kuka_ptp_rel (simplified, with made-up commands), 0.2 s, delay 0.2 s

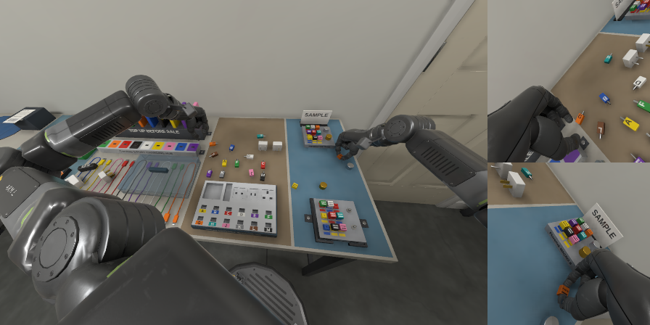R joints 86 10 -85 52 92 -51 -19, 643 29 16, 0 0 -100, 54 84 0, 4, tips 15 33 124, 16 59 125, 7 44 66, -10 41 59, -21 40 53. L joints 119 108 -102 128 70 -70 34, 360 463 123, 0 0 -100, -98 -20 0, 10, tips 15 -29 124, 15 -65 125, 7 -43 74, -10 -40 66, -21 -39 60. Torso joints 220. Base. Head 37 46. Camera 112 51 500, 47 42 -78, 60 -80 -7

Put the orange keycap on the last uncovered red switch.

R: PTP_REL {A1 3.44, A2 4.36, A3 -3.74, A4 10.17, A5 -2.29, A6 1.11, A7 10.90}
R: GRIP(0.0)
L: PTP_REL {A1 0.22, A2 0.07, A3 0.42, A4 0.11, A5 0.30, A6 -0.41, A7 -0.11}
SET_torso({t1 -1.9})
